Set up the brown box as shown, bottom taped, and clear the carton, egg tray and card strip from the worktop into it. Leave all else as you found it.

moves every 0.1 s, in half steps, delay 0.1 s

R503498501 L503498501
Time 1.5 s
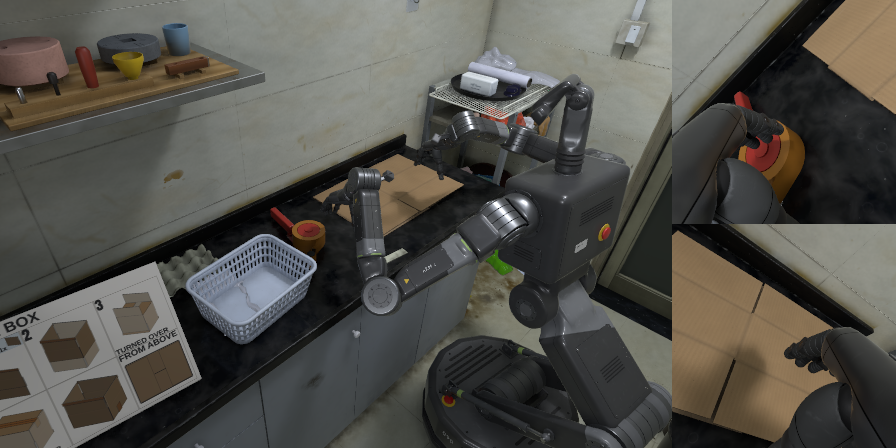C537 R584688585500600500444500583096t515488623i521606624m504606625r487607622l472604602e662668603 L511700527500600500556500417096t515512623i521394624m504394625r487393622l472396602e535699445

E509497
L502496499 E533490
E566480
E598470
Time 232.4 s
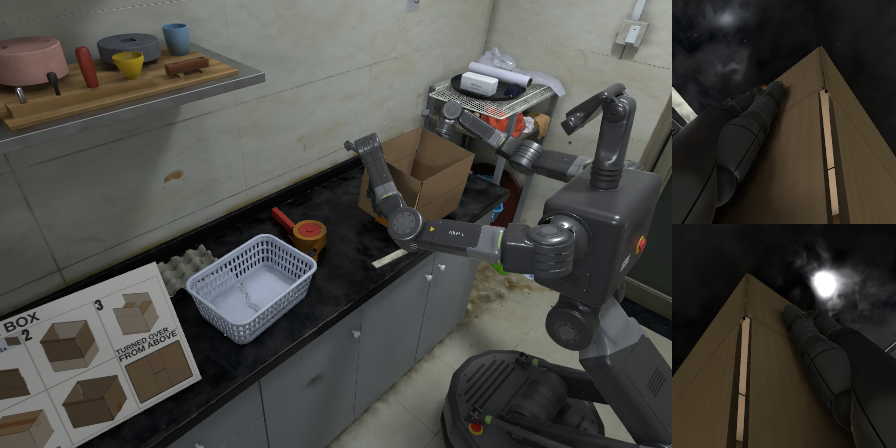C537 R581697600439545435539589525030t556604574i527644596m505653601r483645597l460623585e667678588 L550697570567546559526412538029t555396575i527356597m505347602r482355598l460378585e553674480

R493532493491500497500m500497504r500495506 L509532508497502492500i499502502r499501501
R496526493t500500501m500498503 L509526503500500494500i499501501m499502502
R509514505t501499500r500496505 L496514490i499502502
R523502519 L481500476i500501500
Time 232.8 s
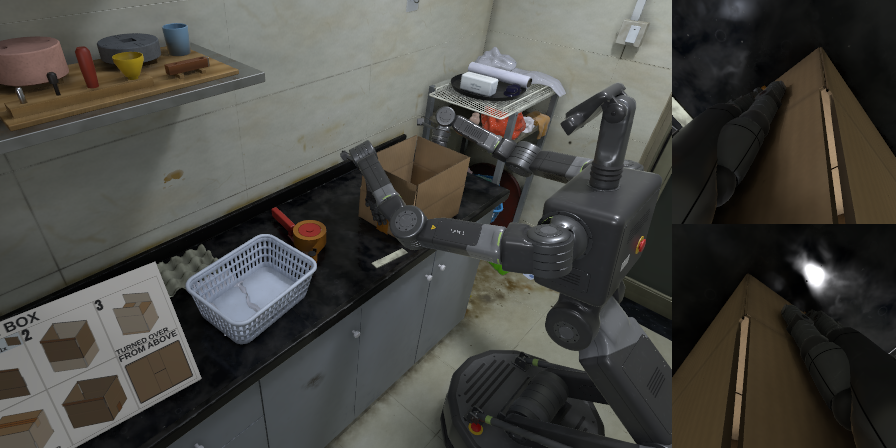C537 R581704601441545433543588521030t556603575i526643597m504653602r482644598l460622586e664678587 L550704571569545557523412542029t556396575i526357598m504347603r482356598l460378585e555675483

R535498530t499501500i501500501m500499501l500501500 L468496467i500500499
R536496532i500501499m500501499r500502498l500501499 L467496465t500499499m500499499r501499499
R523496519i500501498m500502498r500503496l500501499 L478498476i501497496m500499498
R510496504r500503496
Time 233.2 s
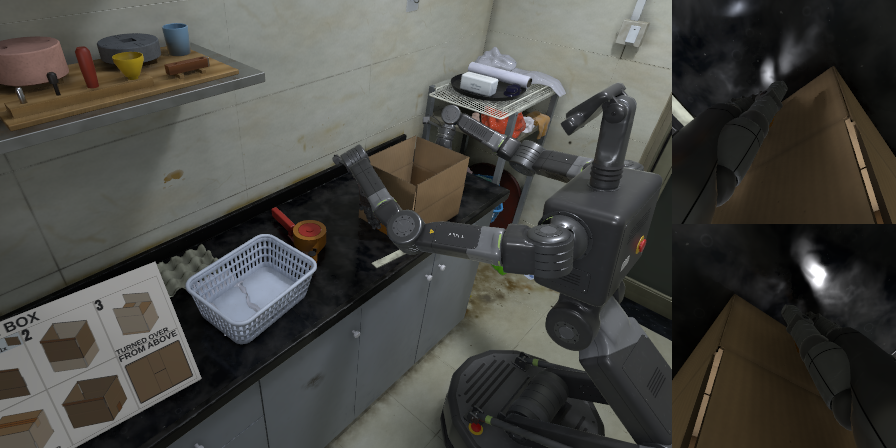C537 R587704607440543433542589520029t556604575i527642598m505653603r482643600l460621588e669678589 L543704565569544557522411541027t556396575i526360601m504348603r482355598l460378585e552675478

Rl500499500 Lm500499499
hold
R501498499l499503497
Rl499504495
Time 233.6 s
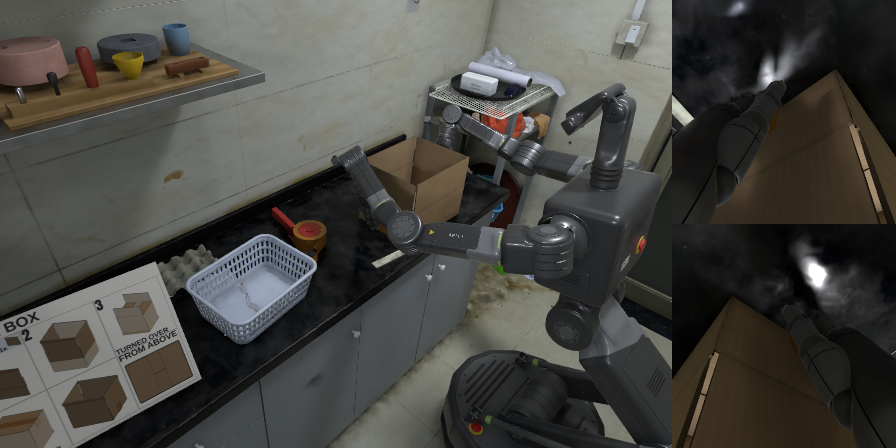C537 R588704607440543433541589520030t556604575i527643597m505654602r482645598l461619590e669678589 L543704564569544557522411541028t556396574i527360601m504346602r483355598l460378585e552675478

L501496496
hold
hold
hold
R511452497504500504500 L503452489506500506500
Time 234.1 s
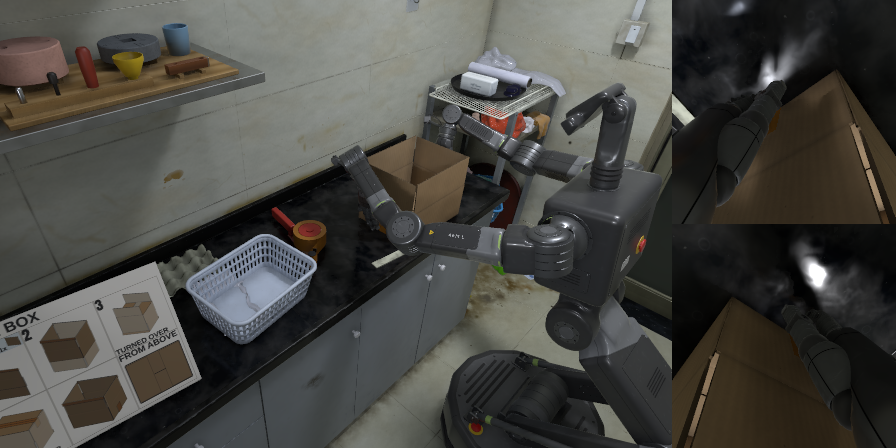C537 R588704607440543433542589520030t556604575i527643597m505654602r482645598l460620588e669678589 L543704564569544557522411541028t556396574i527360601m504347602r483355598l460378585e552675478

R523406497510500510500e536464523 L502406477510500510500
R530384495513500515500e554446533 L504386470516500512500
R534392494512500517500e557444530 L506392467517502511500
R538396495512498520500e556458523 L503396462520502511500e476472458
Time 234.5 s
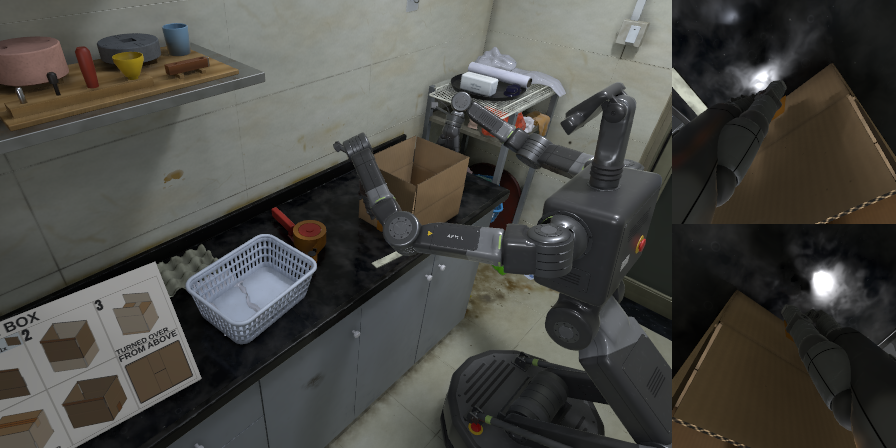C537 R591688607437544436536590526030t556604575i527643597m505654602r482645598l460620588e676672593 L543688561567544560527410535028t556396574i527360601m504347602r483355598l460378585e549672473

R542398493512498522500e553474517 L503396459523502511500e473464444
R544406492510498524500e548484513 L505406455524502509500e476472444
R544412492513496524500 L506412453524506512500i500497496e483480451
R538432495517494517500 L505434457519510515500
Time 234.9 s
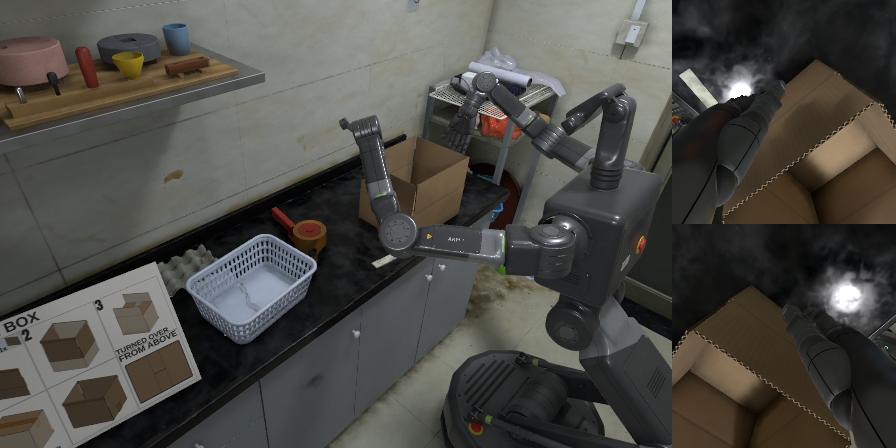C537 R599667606431539439521592534030t556604575i527643597m505654602r482645598l460620588e688665598 L544667552564539567535409520028t556396574i527360601m504347602r483355598l460378585e544665461

R532454498519492509500e528478505 L502454463512516520500
R524476501520488502500e524472504 L501476470505520524500
R520488502523488497500e517476502 L499486475501522528500e495476482
R518494501524488495500 L499494475499522530500e494472475
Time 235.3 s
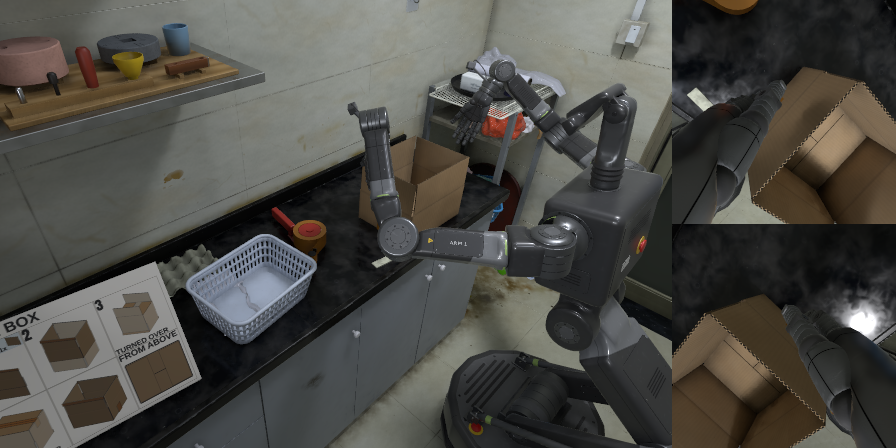C537 R607656606432543440511586549030t556604575i527643597m505654602r482645598l460620588e696660599 L545656544565544562552415506028t556396574i526360601m504347602r483355598l460378585e541661454

R521496501525488494500 L499496472499524530500e495478479
R520496500525486494500e514482500 L501496473499524530500
R518496501525488494500e520474500 L502496474498522531500e498480482
R518498501524488495500e517478500 L502496474496522530500e497474475
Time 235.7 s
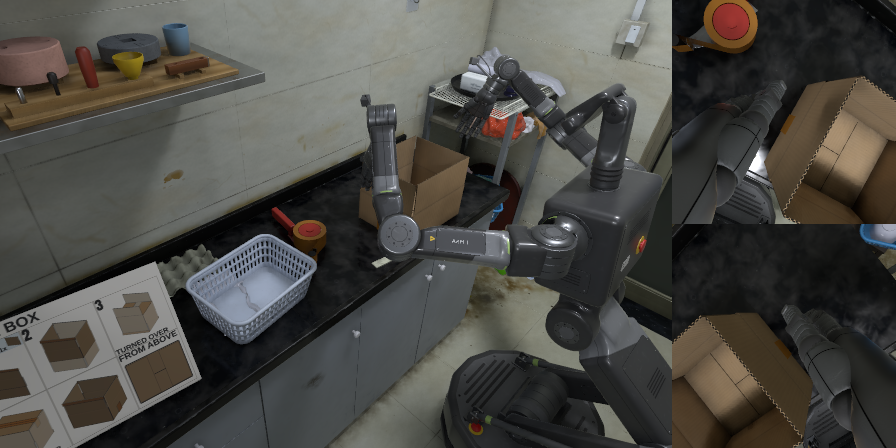C537 R611656606439555443509576564030t556604575i527643597m505654602r482645598l460620588e699657599 L544656539564557552568427497028t556396574i526360601m504347602r483355598l460378585e541657450

R518498501524488495500 L501496473496524530500
R518496501525488494500 L501496473499524530500
R518496501524488492500 L502498474499524530500
R520498500524488492500 L504496473498522528500
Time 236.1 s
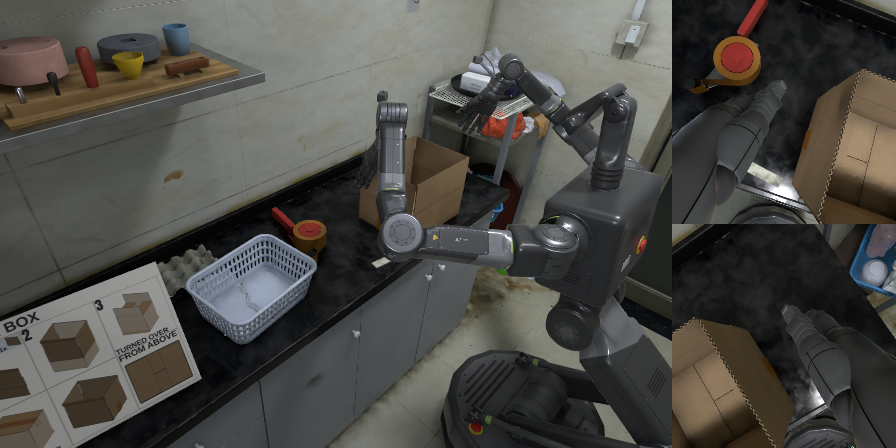C537 R615656607447569450506561579030t556604575i527643597m505654602r482645598l460620588e703653599 L544657532556573539583446483028t556396574i526360601m504347602r483355598l460378585e540653444

R520496500525486494500 L504496473496522530500
R520496500524486495500 L504496473498524531500
R517496500524488495500 L505498474499524530500
R517498500525488494500 L504498473499522530500
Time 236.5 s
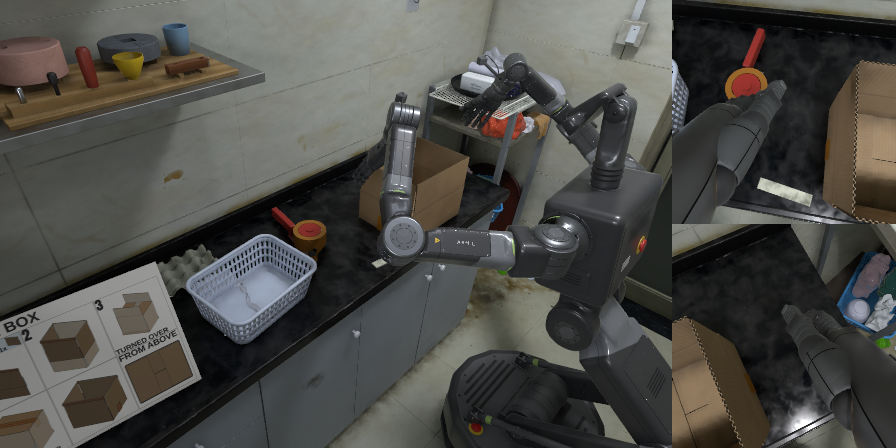C537 R619657608454578458500548588030t556604575i527643597m505654602r482645598l460620588e705653599 L544657527545584529588463471028t556396574i526360601m504347602r483355598l460378585e540653441

R518498498525488494500 L504498473498524528500
R520498500524488495500 L504498473498524528500
R518498501524488495500 L504498473499522530500
R520498500525488494500 L504498473499522530500
